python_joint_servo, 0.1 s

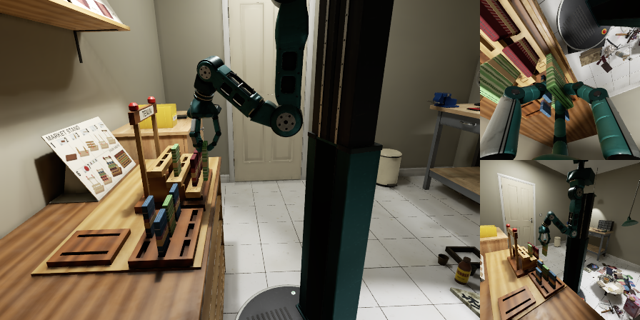R joints 28 -7 138 -19 -104 -141, 302 -128 235, 6 17 -98, -29 95 15, 25, tips 0 -24 153, 13 8 152, -20 11 153. Torso joints 837. Base. Camera 418 712 472, -25 -91 -32, -96 28 -3
arm.servo_j([0.494, -0.119, 2.401, -0.325, -1.807, -2.467])
arm.gripper.move(0.025)
arm.move_thumb(0.000, -0.024, 0.153)
arm.move_index(0.013, 0.008, 0.152)
arm.move_middle(-0.020, 0.011, 0.153)
torso.move(0.837)
base.move(0.000, 0.000, 0.000)

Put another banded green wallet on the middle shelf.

arm.servo_j([0.688, -0.040, 2.444, -0.261, -1.859, -2.648])
arm.gripper.move(0.010)
arm.move_thumb(0.000, -0.019, 0.151)
arm.move_index(0.003, 0.002, 0.146)
arm.move_middle(-0.012, 0.007, 0.149)
